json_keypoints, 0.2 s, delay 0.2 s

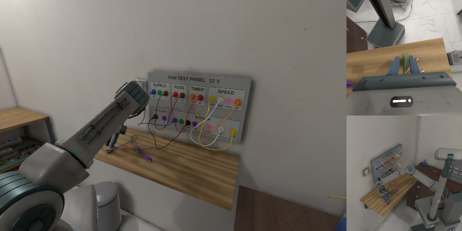R 249 505 47, -46 -29 -84, -55 84 1, 26. Base. Camera 212 -313 487, 42 84 -34, 90 -44 2
{"arm": {"points": [304.3, 540.3, 148.1, 262.2, 486.1, 47.0, 236.8, 524.8, 47.5]}, "base": [0.0, 0.0, 0.000]}

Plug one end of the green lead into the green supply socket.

{"arm": {"points": [305.5, 532.8, 136.2, 263.8, 487.6, 31.1, 243.9, 523.8, 31.5]}, "base": [0.2, 0.0, 0.000]}
